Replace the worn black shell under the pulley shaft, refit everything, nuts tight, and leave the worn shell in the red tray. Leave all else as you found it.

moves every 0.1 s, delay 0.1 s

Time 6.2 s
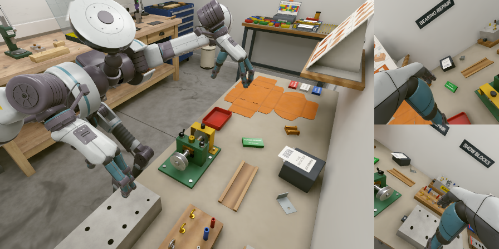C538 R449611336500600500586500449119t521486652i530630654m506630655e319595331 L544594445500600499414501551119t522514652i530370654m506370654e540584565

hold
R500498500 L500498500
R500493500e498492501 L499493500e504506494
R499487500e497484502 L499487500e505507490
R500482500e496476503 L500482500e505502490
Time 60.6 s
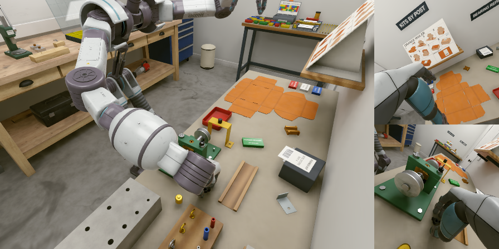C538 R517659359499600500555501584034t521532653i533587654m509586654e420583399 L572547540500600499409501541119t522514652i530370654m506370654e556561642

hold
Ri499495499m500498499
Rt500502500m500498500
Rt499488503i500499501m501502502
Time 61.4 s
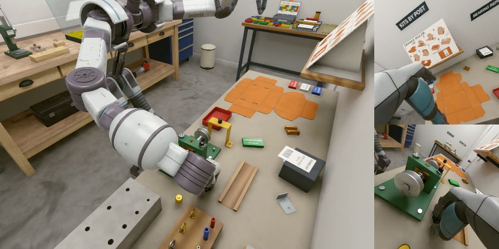C538 R517659359499600500555500584025t521536653i534582655m509582654e420583399 L572547540500600499409501541119t522514652i530370654m506370654e556561642

R499473502500504499500t500493500i500505500m500505500
R498467506500509500500i500506499m500506500
R498467512500516500500
R499471517500523500500e454483495
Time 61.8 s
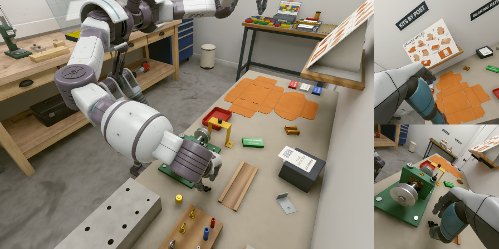C538 R516648361499600500562500578038t521528653i534587655m509587654e414580397 L573547539500600499409501541119t522514652i530370654m506370654e556561642

R498473520500528499500e448481496
R498472522500531499500
R498473523501533499500
R499472523501533498500
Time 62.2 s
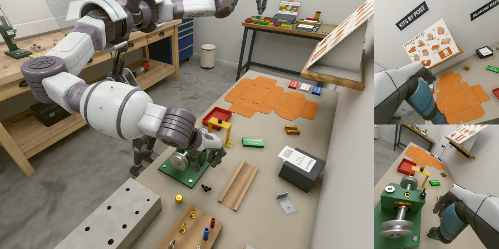C538 R516636369499600499589502546039t521528653i534588654m509588654e394572395 L572547539500600499409501541119t522514652i530370654m506370654e556561643

R499472522500532498500
R498473522500531499500
R499477522501531499500
R499483522501531499500
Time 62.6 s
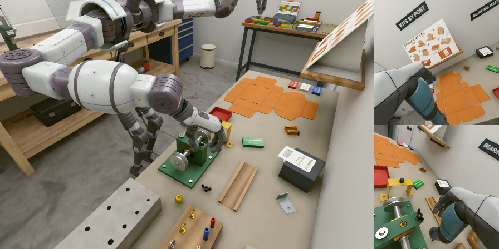C538 R515624379500600499600500501039t521528653i534588654m509588654e379567396 L572547539500600499409501541119t522514652i530370654m506370654e556561643

R499490521500529500500
R499496519500527500500
R500499515500523500500
R500500512500518500500
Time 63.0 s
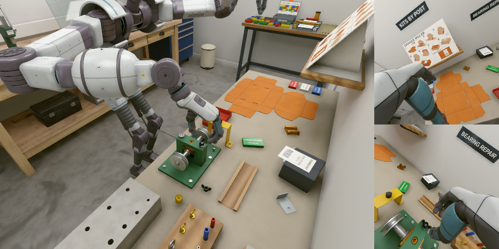C538 R514620387500600500592500460039t521528653i534588654m509588654e375565397 L572547539500600499409501541119t522514652i530370654m506370654e556561643

R500500509500512500500e504497499
R500501506500508500500
R500500503500504500500
hold
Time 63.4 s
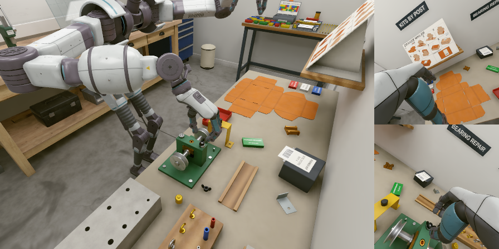C538 R514620390500600500584500446039t521528653i534588654m509588654e376565397 L572547539500600499409501541119t522514652i530370654m506370654e556561642

hold
R499508498
R498516496
R498520496
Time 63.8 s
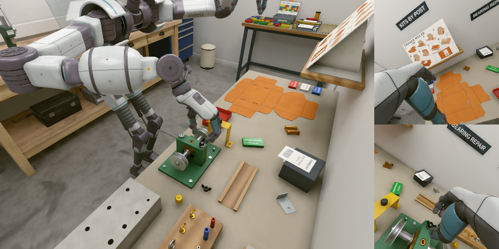C538 R514621390500600500584500445039t521528653i534588654m509588654e376565397 L572547539500600499409501541119t522514652i530370654m506370654e556561642

R499518497501499500500
R499516499
R500512500500500500500t500503500i500499500m500498500
R500507501t500506500i500496500m500495500
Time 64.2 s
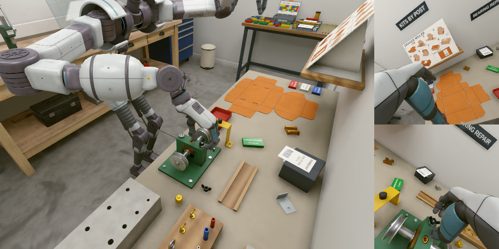C538 R514629389500600501584501446039t521528653i534588654m509588654e376567397 L572547539500600499409501541119t522514652i530370654m506370654e556561643

hold
R500500500t500504500i500496500m500495500
Rt500504500i500496500m500495500
Ri500496500m500495500
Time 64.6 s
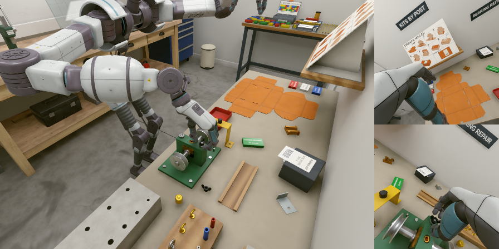C538 R514631389500600500584500446029t521534653i534584654m509582654e376567397 L572547539500600499409501541119t522514652i530370654m506370654e556561643

Rt500503500i500496500m500495500
Rt500504500i500496500m500495500
Ri500496500m500495500
Rt500504500i500496500m500495500
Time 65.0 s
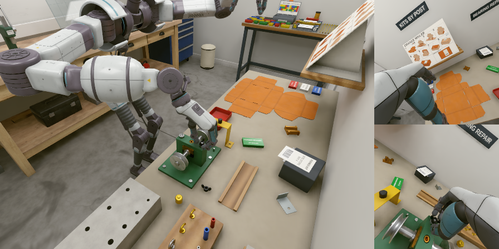C538 R514631389500600500584500446019t522538653i534579654m509576654e376567397 L572547539500600499409501541119t522514652i530370654m506370654e556561642

Rt500504500i500495500m500495500
Rt500504500i500495500m500495500
Rt500504500i500495500m500495500
Rt500499500i499500500m500495500
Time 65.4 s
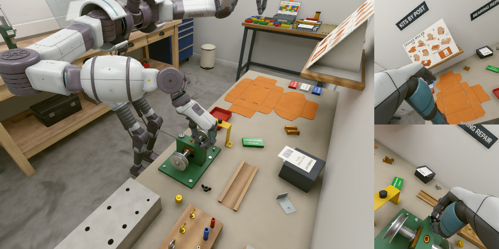C538 R514631389500600500584500446010t522541653i534574655m509570655e376567397 L572547539500600499409501541119t522514652i530370654m506370654e556561642

Rt500507498i499496499m499497498
Rt502521493i498490496m499491495
Rt504534485i497483493m498486491
Rt505537484i497482493m498484491
Rt505536484i497482493m498484492
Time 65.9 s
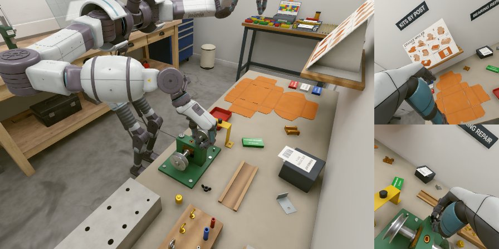C538 R514631389500600500584500446006t521544653i534572654m509568654e376567397 L572547539500600499409501541119t522514652i530370654m506370654e556561643

hold
Ri496482493
hold
hold
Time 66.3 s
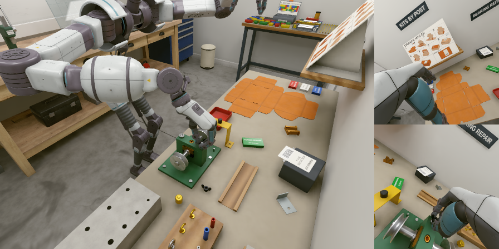C538 R513631390500600500584500446004t521545652i535572654m508567654e376567397 L572547539500600499409501541119t522514652i530370654m506370654e556561643

R500499498500492500500
R501499498500483500500
R501500498500474500500
R501499498500469500500
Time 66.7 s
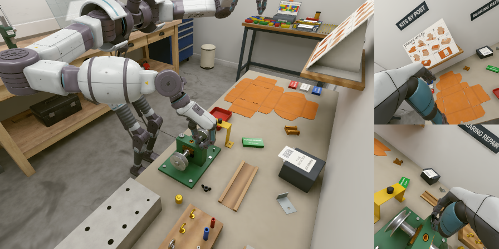C538 R514631390499600500592501460004t522545653i534572654m508566653e375567397 L572547539500600499409501541119t522514652i530370654m506370654e556561642

R502499498500467500500
R502499498500466500500
R502499498500466500500e512500498
R503499499501465500500
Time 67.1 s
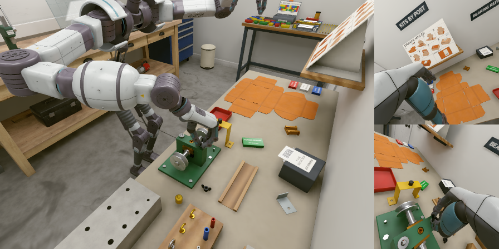C538 R514631389499600500600501502004t522545653i535572655m508566654e376567397 L572547539500600499409501541119t522514652i530370654m506370654e556561642

R503499499501464500500
R503499500500463500500
R503499500500463500500e535504496
R503499501500463500500
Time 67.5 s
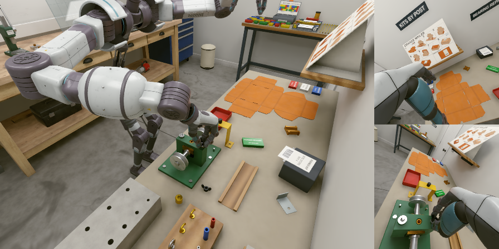C538 R514631389500600500582500557004t522545653i535572655m508566654e385569396 L572547539500600499409501541119t522514652i530370654m506370654e556561643

R503499501500463501500i496481492m500487493
R503499501500462501500
R503499502500467501500
R502499503500477501500e529499501
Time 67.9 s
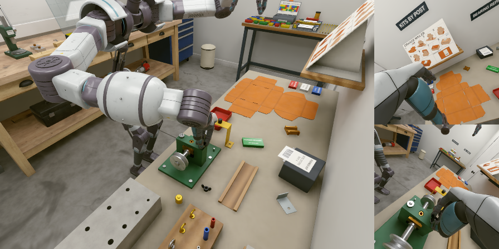C538 R515631389500600500542500591004t523545653i535573655m510565653e400571395 L572547539500600499409501541119t522514652i530370654m506370654e556561642

R501499503500487501500t501518494i497490497m499494497
R500499502500494500500t500501500i499500500m500501500
Rt500500499i500501500
Rt500500499m500502500
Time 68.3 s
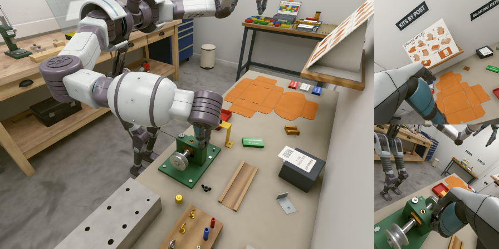C538 R515631389500600500526500596005t523543653i535573655m510565654e407571396 L573547539500600499409501541119t522514652i530370654m506370654e556561642

Rt500501499i500501500
Rt500501500i500501500m500502500
Rt499497500i500505500m500506501
Rt499493500i500508500m500515501
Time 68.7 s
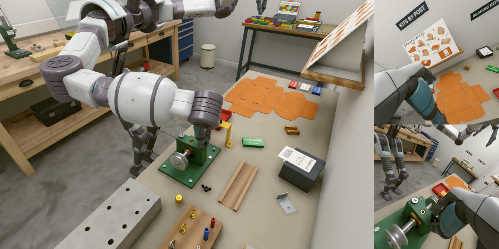C538 R515631390500600500526500597010t523541653i535575655m510567653e408571396 L572547539500600499409501541119t522514652i530370654m506370654e556561643

Rt498489500i499510500m499520501
Rt499488500i499511500
Rt499492500
Rt500497500i500504500
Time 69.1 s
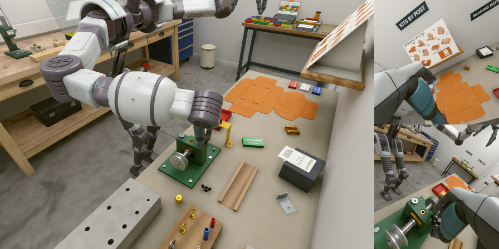C538 R515631390500600500526500597034t521531653i534585655m509586654e408571396 L572547539500600499409501541119t522514652i530370654m506370654e556561643

hold
Ri500499500
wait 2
R512501506500511501500
R523501512500521501500
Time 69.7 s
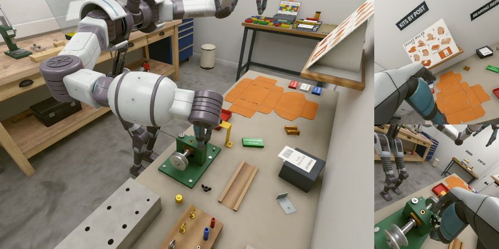C538 R516631390500600500528500596040t521528653i534588655m509588655e408571396 L572547539500600499409501541119t522514652i530370654m506370654e556561643

R523500517500522500500
R516499518500517499500
R505500520500510499500
R494500520t500503500
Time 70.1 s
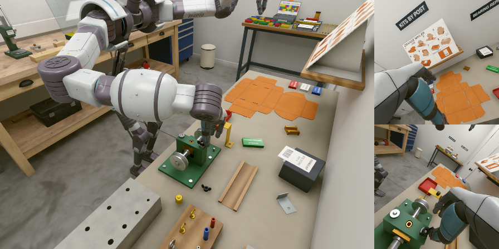C538 R524631397499600500553501585042t521525653i534588655m509588655e406572396 L572547539500600499409501541119t522514652i530370654m506370654e556561642

R485500515t501504500
R480500508t503503500
R478500498t504502500e478496500
R481500489t505500500e484495500
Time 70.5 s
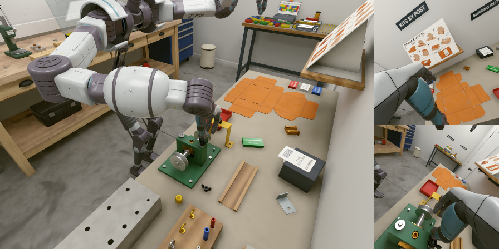C538 R519631402499600500554501584038t518530653i534588655m509588655e399571395 L573547539500600499409501541119t522514652i530370654m506370654e556561643

R488500481t504498501
R497502478t503496501
R507501479t501495501
R516501485t499495500
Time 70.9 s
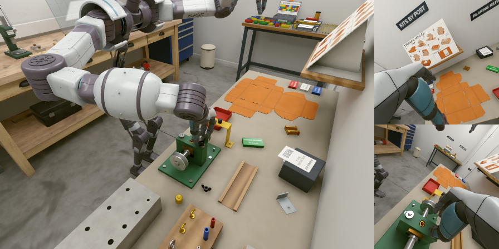C538 R514630396500600500555500584036t525531653i534588655m509588655e396570395 L572547540500600499409501541119t522514652i530370654m506370654e556561643

R520500495t497496500
R521499503t495498500
R517499512t494501500
R511499519t495503499
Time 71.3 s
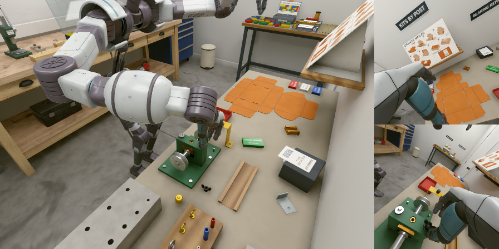C538 R522631393499600500555500584045t524523654i534588655m509588655e403572396 L572547539500600499409501541119t522514652i530370654m506370654e556561643

R502499522t496505499e494496500
R493499520t499506499
R484499514t501506500
R479500506t504505500
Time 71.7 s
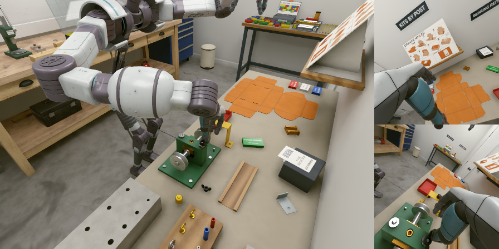C538 R522630401499600500554501584042t516526653i534588655m509588655e403571395 L573547539500600499409501541119t522514652i530370654m506370654e556561643

R478500495t506504500
R482501487t506501500
R490501480t506498501
R499501478t503495501
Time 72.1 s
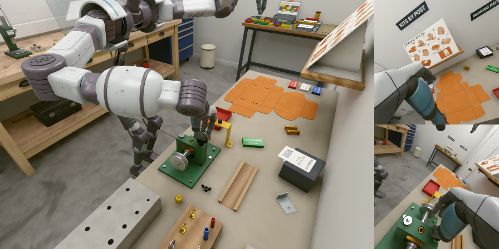C538 R515630400500600500554501584034t520534652i534588655m509588655e395570395 L572547540500600499409501541119t522514652i530370654m506370654e556561643

R510501481t501494501
R517501486t498494501
R521500496t496495500e522499500
R522500505t495498500
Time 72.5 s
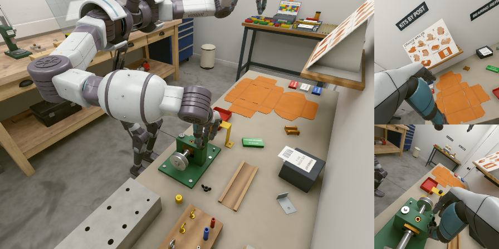C538 R517630392499600500555500584040t527527654i534588655m509588655e400571395 L572547539500600499409501541119t522514652i530370654m506370654e556561643

R517499514t494501499
R509500520t495504499
R498499521t497506499
R489499518t500507499
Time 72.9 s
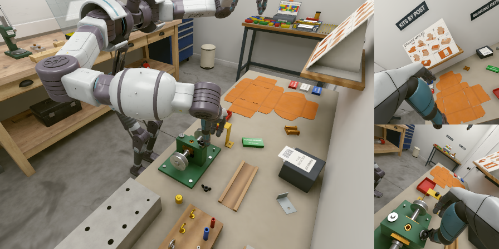C538 R524630398499600500554500584045t519523653i534588655m509588655e405571396 L573547539500600499409501541119t522514652i530370654m506370654e556561643

R482500511t502506500
R479500503t504505500
R480500492t506503501
R484500484t506500501
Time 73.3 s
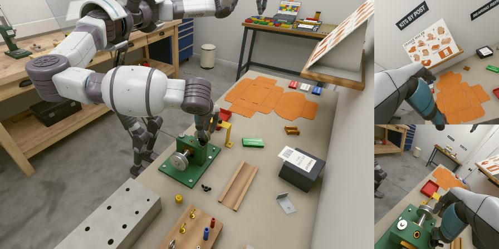C538 R517630402499600500554501584035t517532652i534588655m509588655e398571395 L573547540500600499409501541119t522514652i530370654m506370654e556561643

R493501479t505497501e497497500
R502501478t503494501
R512501482t500493501
R519501488t497494500
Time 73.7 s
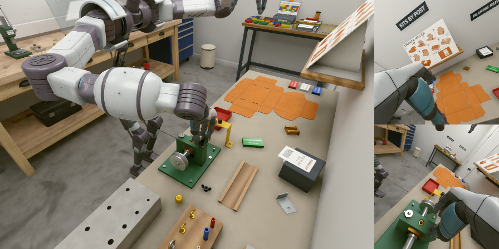C538 R515630394500600500555500584036t526531653i534588655m509588655e396570395 L572547539500600499409501541119t522514652i530370654m506370654e556561643

R522501498t497496500
R520500508t497499499
R512500516t498501500
R505499520
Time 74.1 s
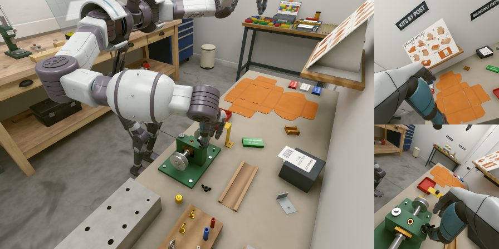C538 R523630394499600500554500584042t522525653i534588655m509588655e404571396 L573547539500600499409501541119t522514652i530370654m506370654e556561643

R495499519t500502500
R487500515e483495499
R481500507t500501500
R479500500
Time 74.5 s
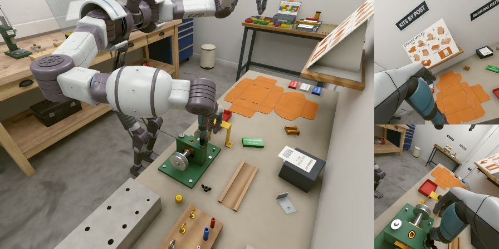C538 R520630401499600500554501584040t522527653i534588655m509588655e401571395 L572547539500600499409501541119t522514652i530370654m506370654e556561643

R482500491
R488500484
R497500480
R505501480
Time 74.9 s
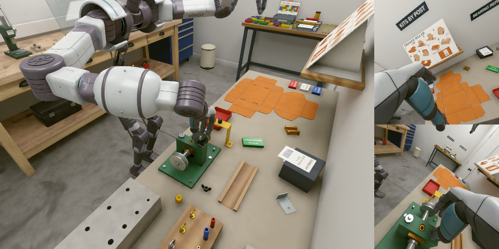C538 R514630397500600500555500584040t522528653i534588655m509588655e395570395 L572547539500600499409501541119t522514652i530370654m506370654e556561643

R509501485
R508500490
R503499490
R498499490
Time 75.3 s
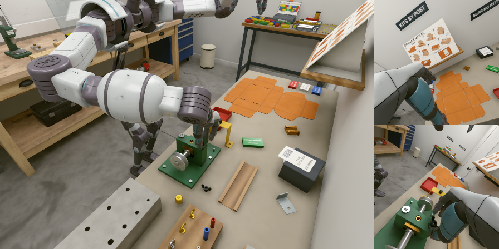C538 R517630391499600501555500584040t522528653i534588655m509588655e399571395 L573547539500600499409501541119t522514652i530370654m506370654e556561643

R494500495
R492500502
hold
R498499501
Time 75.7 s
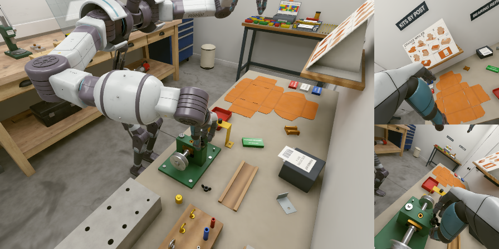C538 R514630390500600500554500584040t522528653i534588655m509588655e398571395 L572547539500600499409501541119t522514652i530370654m506370654e556561643

hold
hold
R500500500500504500500
R500500500500509500500
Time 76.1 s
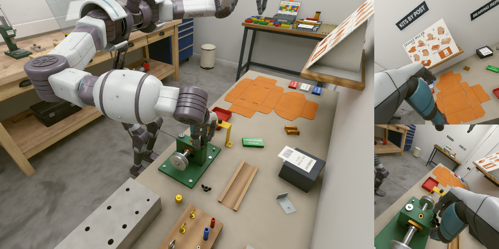C538 R514630390499600500555500584040t521528653i534588655m509588655e397571395 L573547539500600499409501541119t522514652i530370654m506370654e556561643

R499500500500515500500e484494500
R499501501500520500500
R500500501500523499500
R500501501500524499500
